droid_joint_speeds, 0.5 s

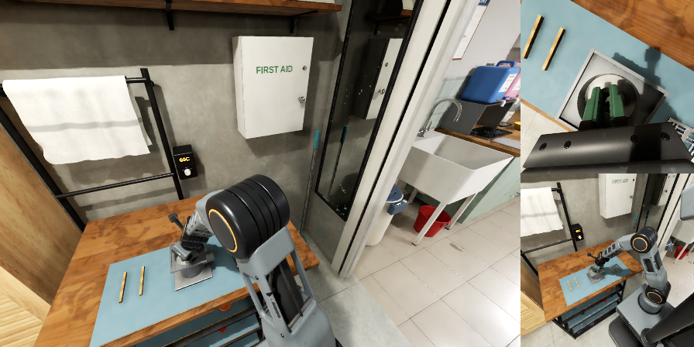R joints -15 23 118 41 13 124, 523 153 117, 43 27 -86, 55 -84 1, 11. Torso joints 530. Base. Camera 18 124 728, 73 -40 -55, -48 -88 0

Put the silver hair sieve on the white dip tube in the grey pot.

[0.00, 0.00, -0.01, -0.08, 0.00, 0.08, 0.76, 0.000, 0.000, 0.000, 0.000]
